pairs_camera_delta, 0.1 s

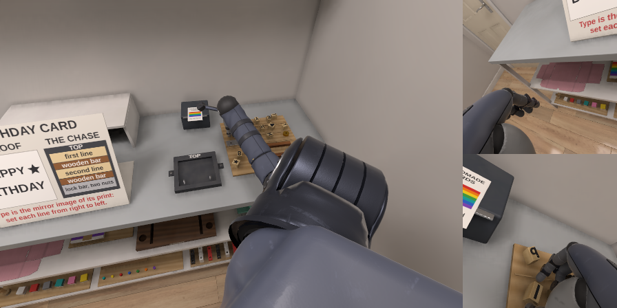R -4 -101 921, 0 66 75, 21 -73 65, 19, tips 15 23 124, 15 70 126, 6 44 70, -10 41 61, -22 39 56. L -600 368 414, 0 67 75, 87 37 -33, 96, tips 15 12 123, 21 -106 124, 4 -106 125, -13 -107 122, -28 -104 102. Base. Head -60 48. Camera 653, 0 -67 -75

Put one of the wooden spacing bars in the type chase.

R: grip=-1 thumb thumb_x=+0 thumb_y=+0 thumb_z=+0 index index_x=+0 index_y=-1 index_z=+0 middle middle_x=+0 middle_y=+0 middle_z=+4 ring ring_x=+0 ring_y=-2 ring_z=+3 little little_x=+0 little_y=+0 little_z=+2 | base forward=+0 left=+0 turn_left=+0.0 | head pan=+0.1 tilt=+0.0
